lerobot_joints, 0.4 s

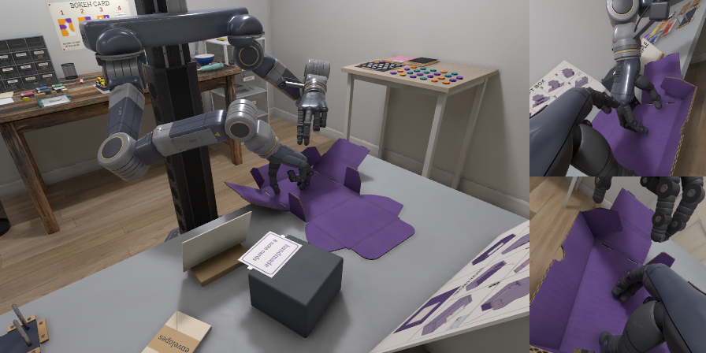R joints 20 65 -64 74 77 -73 -32, 536 7 17, 1 1 -100, 26 97 1, 51, tips 15 14 123, 24 81 125, 6 79 125, -9 41 64, -21 40 58. L joints 61 52 -68 113 71 -60 -12, 486 108 98, 28 -32 -91, -60 67 -42, 96, tips 15 10 124, 23 -104 125, 6 -104 125, -10 -40 66, -21 -39 60. Torso joints 446. Base. Camera 1104 -466 473, -71 50 -50, 60 80 -5
{"right_j1.pos": 20.0, "right_j2.pos": 65.1, "right_j3.pos": -64.1, "right_j4.pos": 74.2, "right_j5.pos": 76.8, "right_j6.pos": -73.0, "right_j7.pos": -31.8, "right_grip.pos": 53, "right_thumb_x.pos": 15.4, "right_thumb_y.pos": 14.3, "right_thumb_z.pos": 123.4, "right_index_x.pos": 23.9, "right_index_y.pos": 81.1, "right_index_z.pos": 124.9, "right_middle_x.pos": 5.9, "right_middle_y.pos": 78.6, "right_middle_z.pos": 124.8, "right_ring_x.pos": -9.5, "right_ring_y.pos": 40.5, "right_ring_z.pos": 64.2, "right_little_x.pos": -21.4, "right_little_y.pos": 39.6, "right_little_z.pos": 57.9, "left_j1.pos": 60.7, "left_j2.pos": 51.6, "left_j3.pos": -68.0, "left_j4.pos": 113.2, "left_j5.pos": 70.7, "left_j6.pos": -60.2, "left_j7.pos": -12.3, "left_grip.pos": 100, "left_thumb_x.pos": 14.9, "left_thumb_y.pos": 9.5, "left_thumb_z.pos": 123.5, "left_index_x.pos": 23.4, "left_index_y.pos": -103.7, "left_index_z.pos": 124.7, "left_middle_x.pos": 6.4, "left_middle_y.pos": -103.7, "left_middle_z.pos": 125.0, "left_ring_x.pos": -9.6, "left_ring_y.pos": -40.2, "left_ring_z.pos": 65.8, "left_little_x.pos": -21.2, "left_little_y.pos": -39.0, "left_little_z.pos": 59.7, "t1.pos": 445.8, "forward.pos": 0.0, "left.pos": 0.0, "turn_left.pos": 0.0}

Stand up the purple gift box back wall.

{"right_j1.pos": 20.6, "right_j2.pos": 62.8, "right_j3.pos": -65.0, "right_j4.pos": 73.5, "right_j5.pos": 76.4, "right_j6.pos": -71.6, "right_j7.pos": -33.8, "right_grip.pos": 52, "right_thumb_x.pos": 15.4, "right_thumb_y.pos": 14.8, "right_thumb_z.pos": 124.4, "right_index_x.pos": 24.0, "right_index_y.pos": 78.6, "right_index_z.pos": 125.2, "right_middle_x.pos": 6.0, "right_middle_y.pos": 79.6, "right_middle_z.pos": 125.6, "right_ring_x.pos": -9.5, "right_ring_y.pos": 40.5, "right_ring_z.pos": 64.4, "right_little_x.pos": -21.2, "right_little_y.pos": 39.7, "right_little_z.pos": 58.0, "left_j1.pos": 52.0, "left_j2.pos": 63.2, "left_j3.pos": -62.9, "left_j4.pos": 99.5, "left_j5.pos": 83.9, "left_j6.pos": -67.7, "left_j7.pos": -22.2, "left_grip.pos": 59, "left_thumb_x.pos": 15.1, "left_thumb_y.pos": -14.5, "left_thumb_z.pos": 124.4, "left_index_x.pos": 23.4, "left_index_y.pos": -80.6, "left_index_z.pos": 125.4, "left_middle_x.pos": 6.4, "left_middle_y.pos": -82.3, "left_middle_z.pos": 125.2, "left_ring_x.pos": -9.6, "left_ring_y.pos": -40.2, "left_ring_z.pos": 66.0, "left_little_x.pos": -20.8, "left_little_y.pos": -39.0, "left_little_z.pos": 59.2, "t1.pos": 444.5, "forward.pos": 0.0, "left.pos": 0.0, "turn_left.pos": 0.0}
